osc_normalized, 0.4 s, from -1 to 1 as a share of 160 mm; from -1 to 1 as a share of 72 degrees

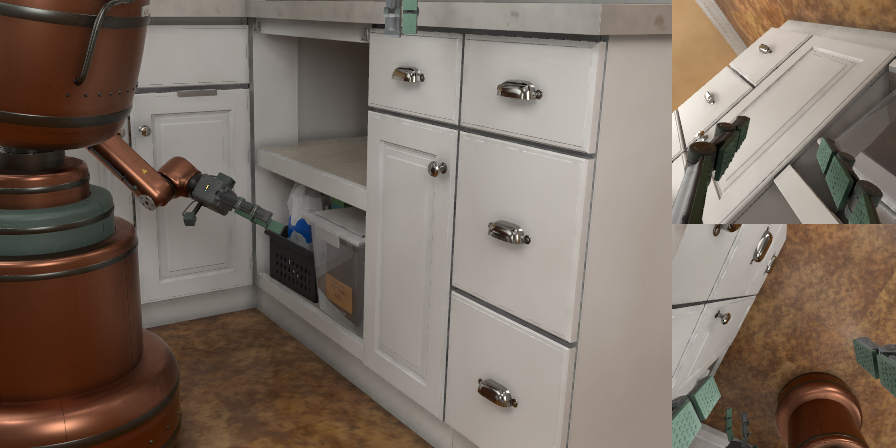R 711 24 721, 0 0 -100, 0 -100 0, 138. L 373 309 301, 94 -20 -28, 2 85 -53, 79. Camera 956 -1306 772, -25 93 -27, 97 26 1

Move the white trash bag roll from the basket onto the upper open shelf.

[0.000, 0.000, 0.000, 0.000, 0.000, 0.000, -1.00, -0.145, 0.678, -0.048, -0.531, 0.010, 0.367, -0.14]
